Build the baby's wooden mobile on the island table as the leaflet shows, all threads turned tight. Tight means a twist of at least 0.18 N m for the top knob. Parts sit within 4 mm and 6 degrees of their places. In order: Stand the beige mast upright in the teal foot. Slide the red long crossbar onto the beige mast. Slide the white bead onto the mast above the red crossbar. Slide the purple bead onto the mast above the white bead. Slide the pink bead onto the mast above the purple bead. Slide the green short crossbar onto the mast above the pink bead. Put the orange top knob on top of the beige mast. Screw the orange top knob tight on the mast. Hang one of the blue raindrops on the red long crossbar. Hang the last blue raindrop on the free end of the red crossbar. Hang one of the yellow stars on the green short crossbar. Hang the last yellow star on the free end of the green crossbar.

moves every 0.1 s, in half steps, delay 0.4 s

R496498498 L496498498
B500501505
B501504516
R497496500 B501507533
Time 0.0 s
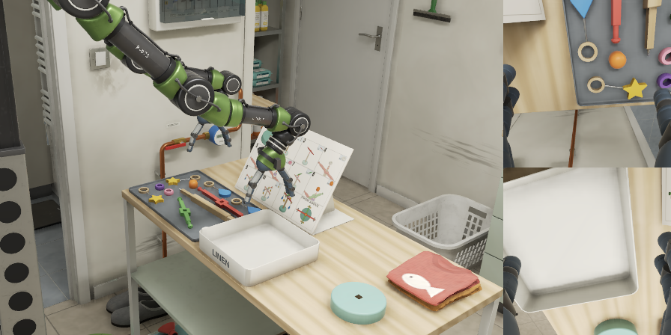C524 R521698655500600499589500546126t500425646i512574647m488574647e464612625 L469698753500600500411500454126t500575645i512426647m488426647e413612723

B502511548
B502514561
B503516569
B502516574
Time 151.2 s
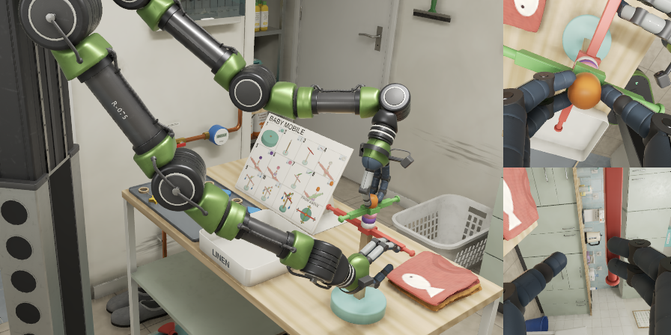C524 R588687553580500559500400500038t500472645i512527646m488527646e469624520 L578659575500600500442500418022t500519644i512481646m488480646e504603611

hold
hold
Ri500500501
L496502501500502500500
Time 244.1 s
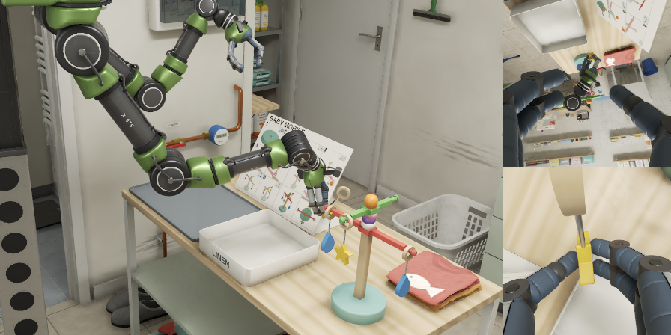C524 R562698634533594491461505408007t500486645i512510646m488511647e452658602 L503616729534576444593482533043t500530645i512470647m488470647e419644725

R600470397466538463500
R590470401470532465500
R574472417475524471500
R555478437481518479500
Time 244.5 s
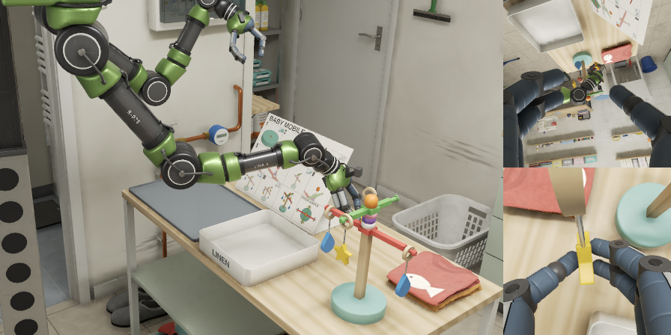C524 R584693613547578459436497423007t500486645i512510646m488511647e461651603 L504611730535576445593480531043t500530645i512470647m488470647e423640728

R534486459487510487500
R514492479
hold
hold
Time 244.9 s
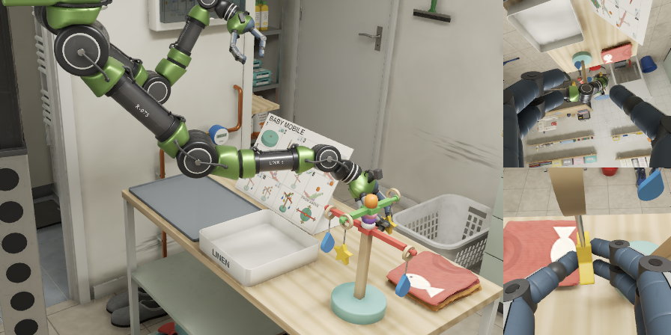C524 R597688598550563441425499434007t500486645i512510646m488511647e469645603 L504611730535576445593480531043t500530645i512470647m488470647e422640727

hold
hold
hold
hold
hold
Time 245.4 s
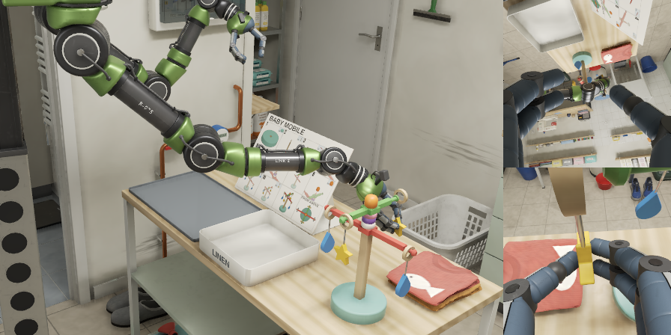C524 R600687594551559437423499437007t500486645i512510646m488511647e473641603 L504611730535576445593480531043t500530645i512470647m488470647e422640727

hold
R489498496500506500500
R483498491498508501500
R475498484498508501500
R470498478
R469502476
R470504478
R480508485
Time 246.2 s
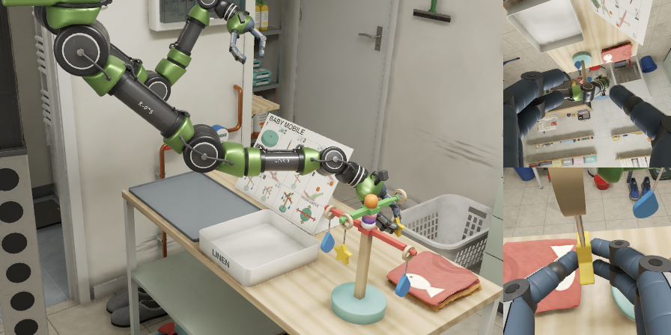C524 R599687594549559435421499439007t500486645i512510646m488511647e472642603 L504611730535576445593480531043t500530645i512470647m488470647e422640727

R488510491
R495510497
hold
R497500500
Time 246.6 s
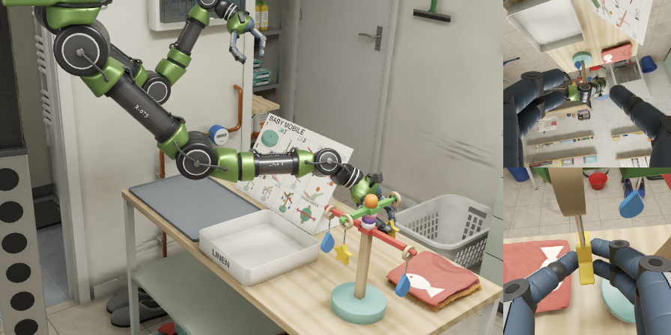C524 R595688590548559435420498440007t500486645i512510646m488511647e468646601 L504611729535576445593480531043t500530645i512470647m488470647e422640727

hold
hold
hold
Rt500503499i500497499m500496499
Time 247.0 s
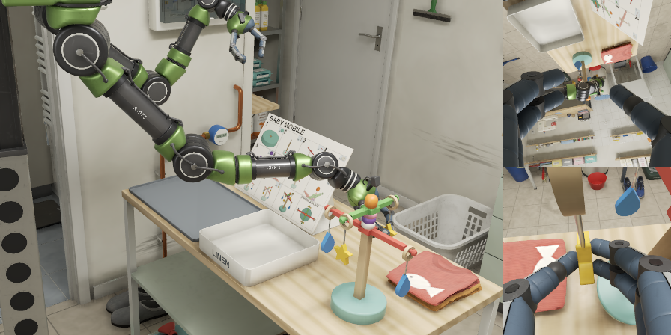C524 R594690589548559435420498440007t500486645i512510646m488511647e467647601 L504611730535576445593480531043t500530645i512470647m488470647e422640727

Rt500501500i500499500m500499500
Rt500499500i500502500m500502500
Rt500497500i500503500m500503500
Rt500496500i500504500m500504500
Rt500493500i500508500m500509500
Rt500495500i500508500
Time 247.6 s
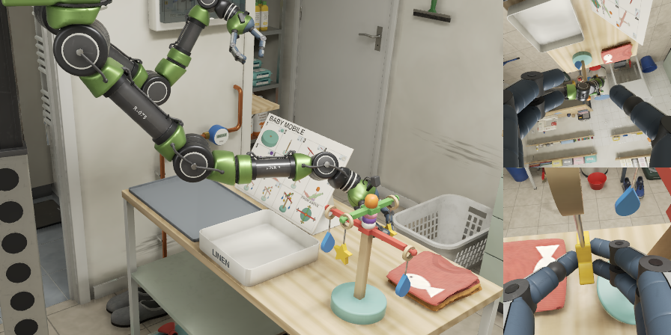C524 R594690589548559435420498440008t500485645i512511647m488511647e467647601 L504611730535576445593480531043t500530645i512470647m488470647e422640727

hold
hold
Ri500501500
R492490506
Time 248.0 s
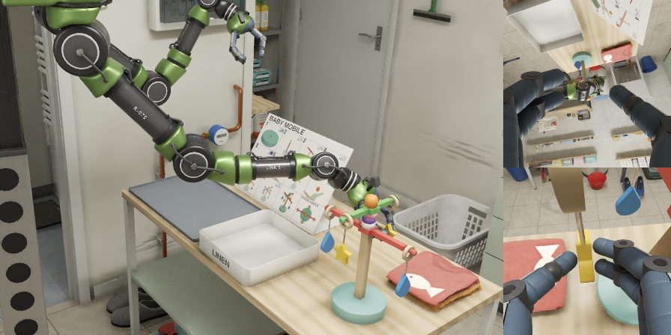C524 R594690589548559435420498440020t500479645i512517647m488517647e467647601 L504611730535576445593480531043t500530645i512470647m488470647e422640727

R484480518
R475468533
R468460543
R470456559498494501500
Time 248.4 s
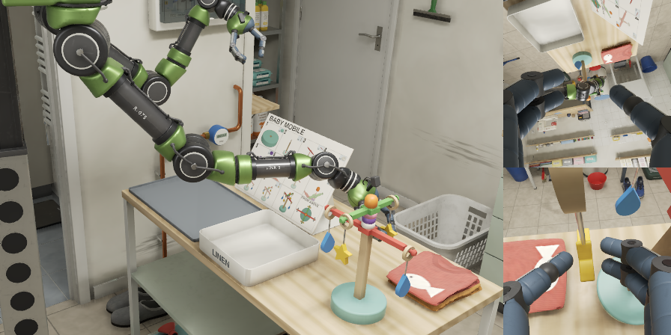C524 R594690589548559435420498440026t500478645i512521647m488521647e467647601 L504611730535576445593480531043t500530645i512470647m488470647e422640727

R483452579492482503500
R497452606487468505500
R510450627481456508500
R515450633479450506500
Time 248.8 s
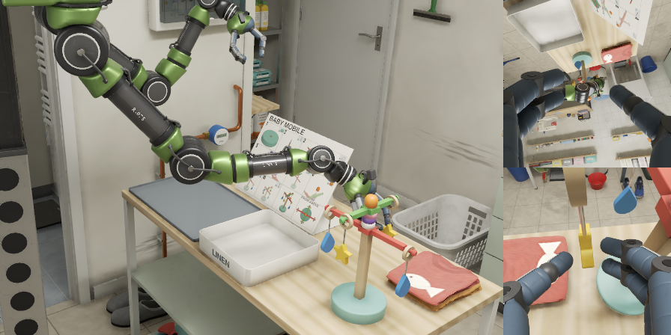C524 R590686594548559435420498440026t500478645i512521647m488521647e464649602 L504611729535576445593480531043t500530645i512470647m488470647e422640727

R517454629479450506500
R514460609484458505500
R511470583487468505500
R505480552492478503500
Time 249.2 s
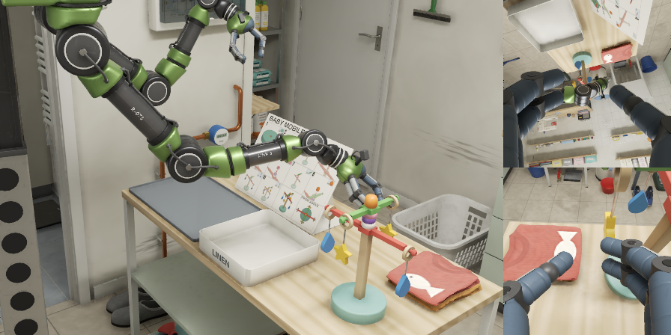C524 R589678610556556439430492429026t500478645i512521647m488521647e462650607 L504611730535576445593480531043t500530645i512470647m488470647e422640727

R503488526
hold
hold
hold
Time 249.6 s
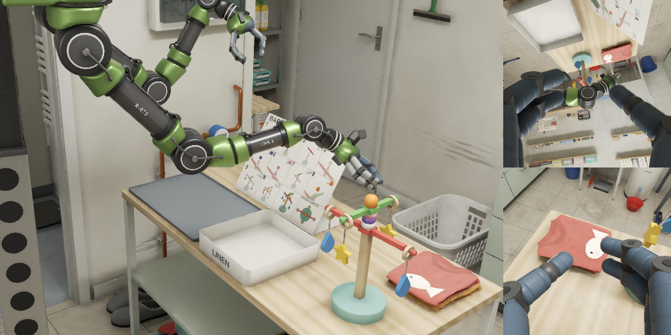C524 R592671630569552449451481415026t500478645i512521647m488521647e464647612 L504611730535576445593480531043t500530645i512470647m488470647e422640727

hold
hold
hold
hold
R498500497
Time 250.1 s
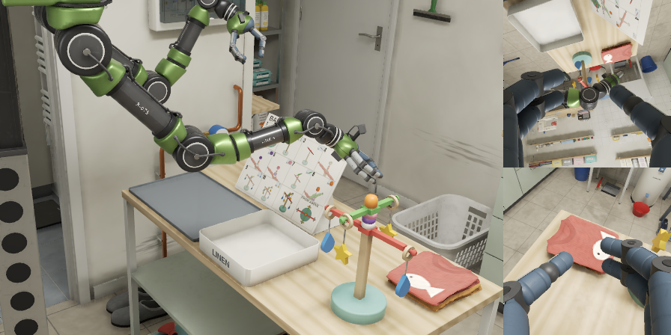C524 R593670634571552452456479413026t500478645i512521647m488521647e465646613 L504611730535576445593480531043t500530645i512470647m488470647e422640727

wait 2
R496486478508504507500t500494501i500506500m500506500
R491472453516510518500
R486450414532518531500
R483438387540522542500t500498500
R477426363549524550500
R472422354553526552500
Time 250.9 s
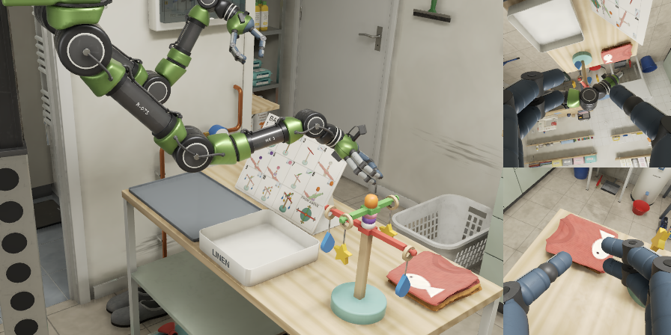C524 R593669632569554452455480413031t500475645i512523647m488524647e465646613 L504611730535576445593480531043t500530645i512470647m488470647e422640727

R467422348556526555500
R463428346556526555500
R459448347555524554500
R458468355550522547500
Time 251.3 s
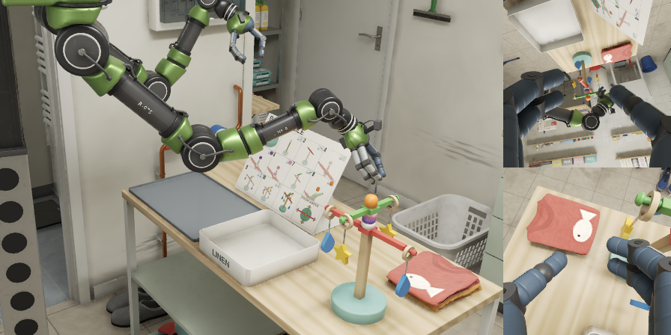C524 R590660613547579461448489415038t500472646i512527647m488527647e472642605 L504611730535576445593480531043t500530645i512470647m488470647e422640727

R463496387538518536500
R472512425524512524500
R482516464513506513500
hold
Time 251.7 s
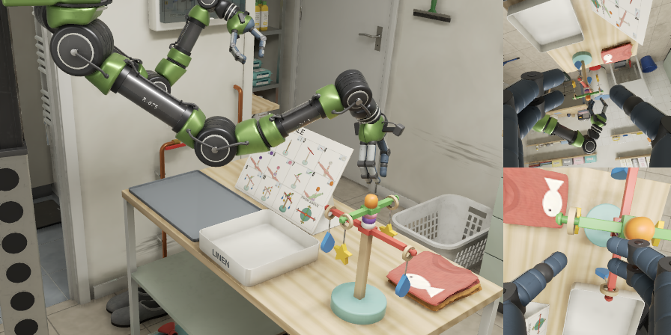C524 R583650588515598485438498422038t500472646i512527647m488527647e483630589 L504611729535576445593480531043t500530645i512470647m488470647e422640727

hold
hold
hold
hold
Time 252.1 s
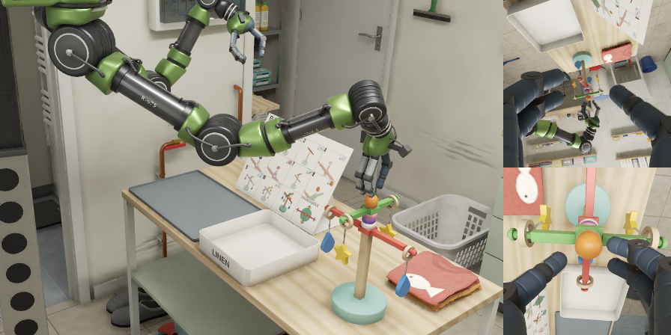C524 R579651575500600500433500426038t500472646i512527647m488527647e486624576 L504611729535576445593480531043t500530645i512470647m488470647e422640727

R497498500
R498498501
hold
hold
hold
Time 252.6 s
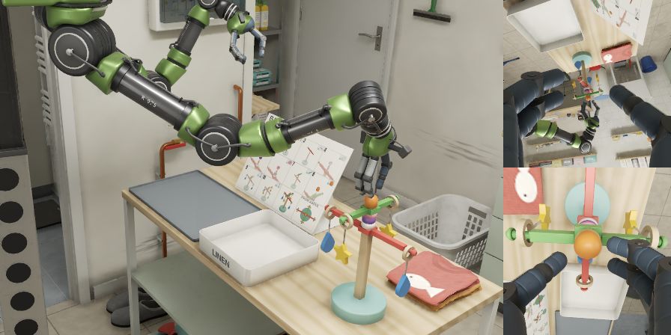C524 R579651575500600500433500426038t500472646i512527647m488527647e486624576 L504611729535576445593480531043t500530645i512470647m488470647e422640727

hold
R494512502
R494528502
R494538502
R497536502
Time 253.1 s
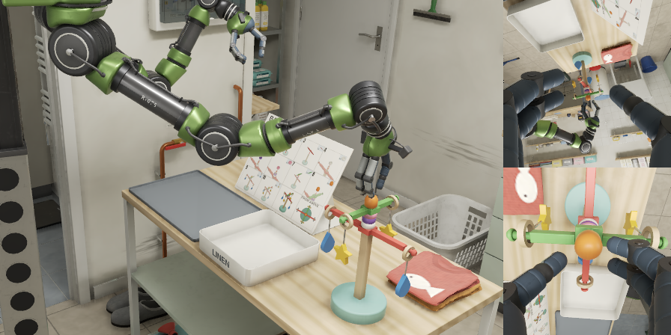C524 R579652575500600500433500426038t500472646i512527647m488527647e486624576 L504611729535576445593480531043t500530645i512470647m488470647e422640727

R497526502
hold
hold
Rt500505500i500495500m500495500
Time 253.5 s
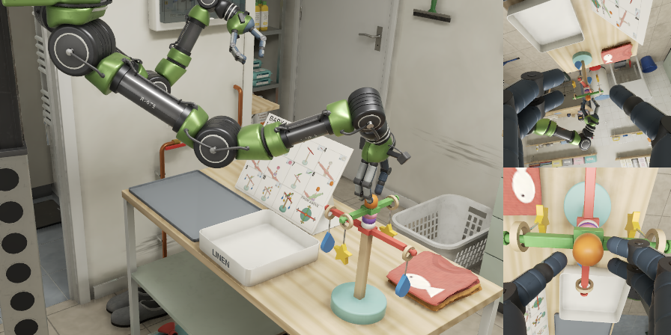C524 R578656575500600500433500426038t500472646i512527647m488527647e485626576 L504611729535576445593480531043t500530645i512470647m488470647e422640727

Rm500494500
Rt500506500i500495500m500494500
Rt500506500i500494500m500494500
Rt500506500i500494500m500494500
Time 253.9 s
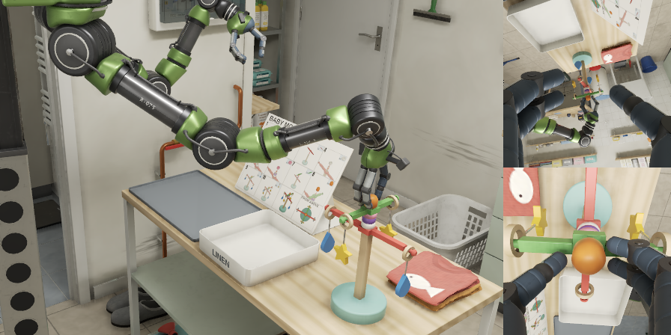C524 R578659576500600500433500426036t500473646i512526647m488526647e484627577 L504611729535576445593480531043t500530645i512470647m488470647e422640727

Rt500500499i500499500m500497500
Rt500510496i500492497m500492497
Rt500520491i500485494m500486494
Rt500527488i500480492m500480492
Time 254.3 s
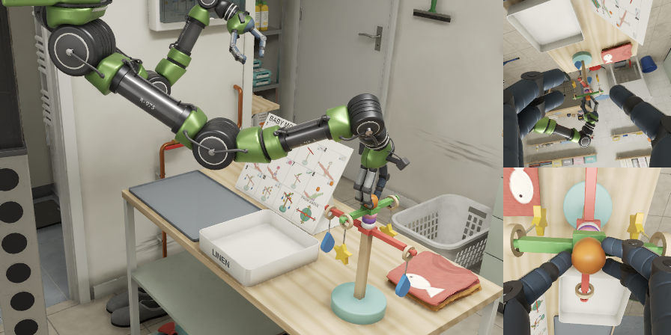C524 R578659576500600500433500426026t500478646i512522647m488521647e484627577 L504611729535576445593480531043t500530645i512470647m488470647e422640727

hold
Rt500524489
Rm500481492
hold
hold
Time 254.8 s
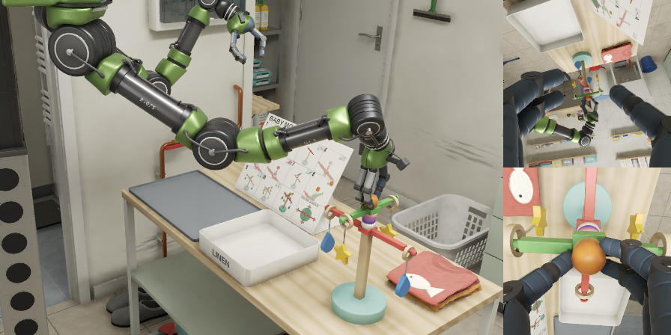C524 R579659576500600499433499426022t500480645i512520646m488519646e484627577 L504611729535576445593480531043t500530645i512470647m488470647e422640727

hold
hold
R497492502
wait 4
R494496502500496500500
R494496502500492500500
hold
hold
R496496501500498497500
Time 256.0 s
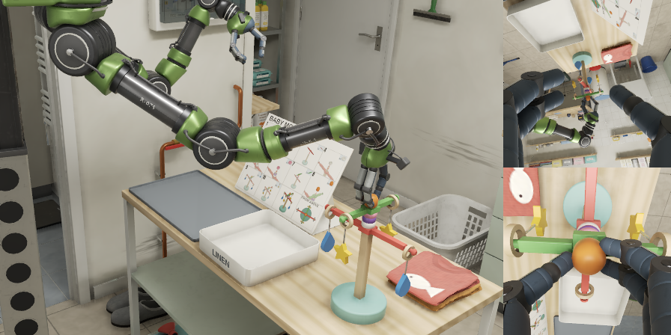C524 R579659576500600499433499426022t500480645i512520646m488519646e484627577 L504611729535576445593480531043t500530645i512470647m488470647e422640727

hold
hold
hold
Rt500518493i500485495m500485495
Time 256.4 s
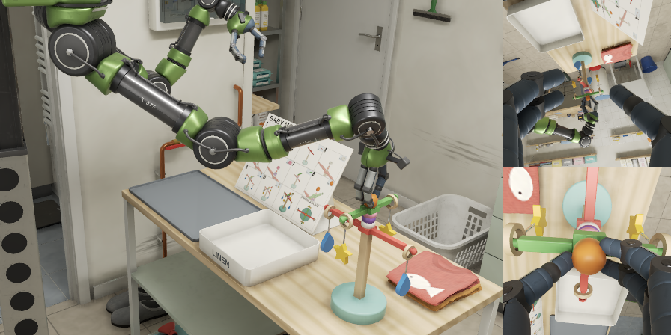C524 R578659576499600499435499424022t500480645i512520646m488519646e485627577 L504611729535576445593480531043t500530645i512470647m488470647e422640727

Rt500506498i500495499m500495499
Rt500499500i500501500m500501500
Rt500498500i500502500m500502500
Rt500497500i500503500m500503500
R498496501500500500500t500497500i500504500m500504500
Rt500495500i500504500m500506500
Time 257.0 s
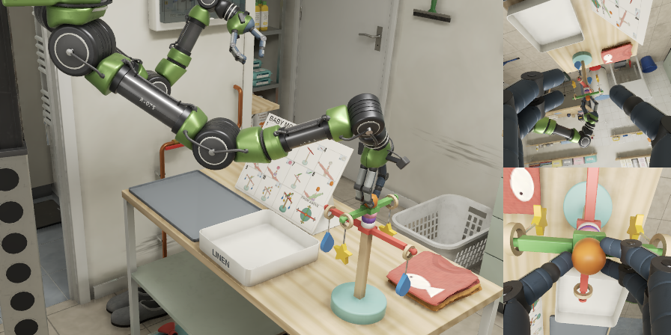C524 R578659576500600499436500424024t500479645i512521647m488519647e484627577 L504611729535576445593480531043t500530645i512470647m488470647e422640727

Rt500497501m500504500
R496498501
Rt500499500
R496494501
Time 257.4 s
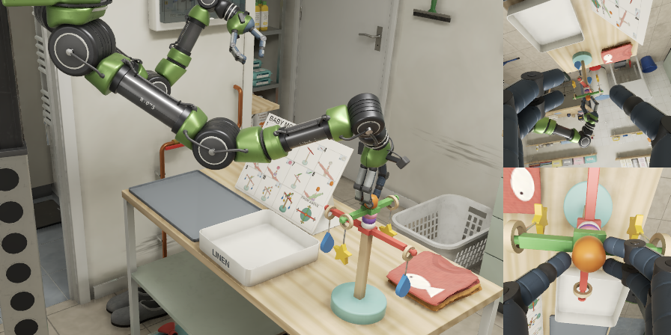C524 R578658576500600499436500423033t500475645i512525647m488524647e485627577 L504611729535576445593480531043t500530645i512470647m488470647e422640727

R496476501
R496452501
R497424500
R497404500
R498386501
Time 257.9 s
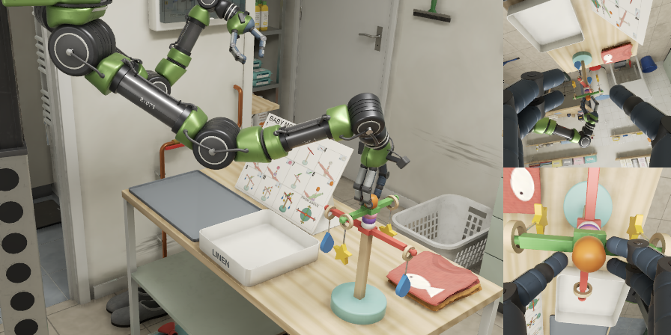C524 R578658576500600499436500423037t500472645i512527647m488526647e485627577 L504611729535576445593480531043t500530645i512470647m488470647e422640727

R497380502
R497394502
R496420501
R496454501
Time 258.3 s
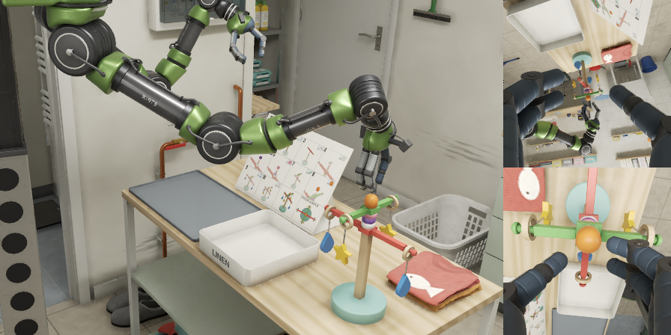C524 R578646576500600499436500423037t500472645i512527647m488526647e487623576 L504611729535576445593480531043t500530645i512470647m488470647e422640727

hold
hold
hold
hold
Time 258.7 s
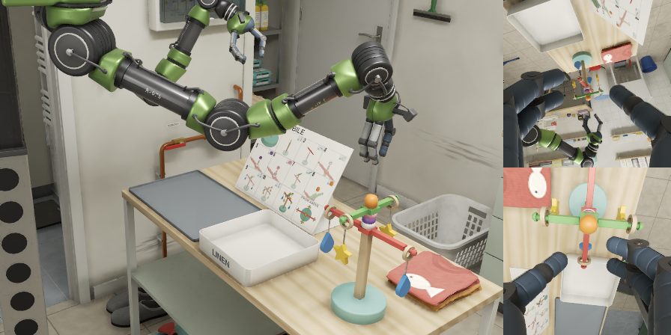C524 R578629576500600499436500423037t500472645i512527647m488526647e491615575 L504611729535576445593480531043t500530645i512470647m488470647e422640727

hold
hold
R496500501
hold
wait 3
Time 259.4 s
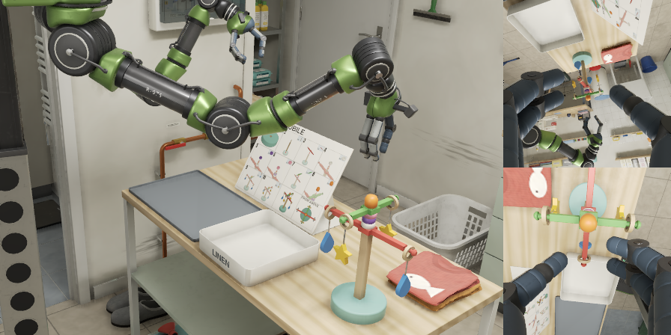C524 R578628576500600499436500423037t500472645i512527647m488526647e491613575 L504611729535576445593480531043t500530645i512470647m488470647e422640727

hold
hold
hold
hold
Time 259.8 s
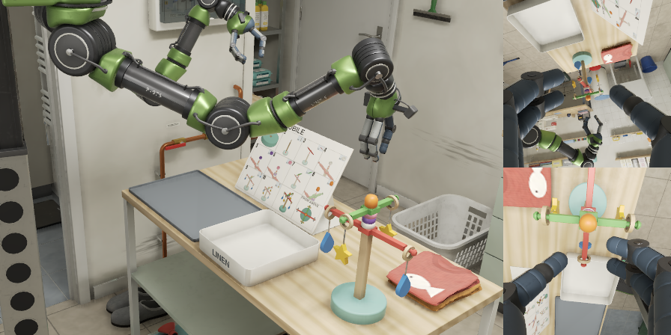C524 R578628576500600499436500423037t500472645i512527647m488526647e491614575 L504611729535576445593480531043t500530645i512470647m488470647e422640727

hold
hold
hold
hold
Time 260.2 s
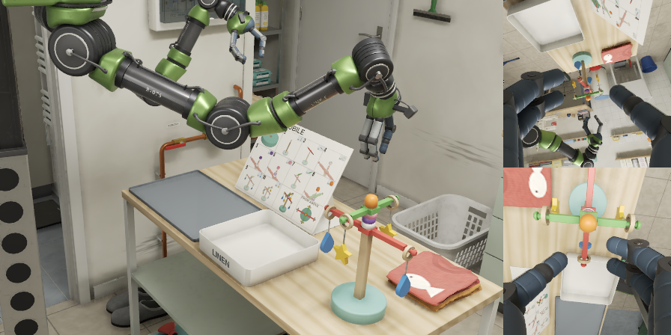C524 R578628576500600499436500423037t500472645i512527647m488526647e491614575 L504611729535576445593480531043t500530645i512470647m488470647e422640727

done
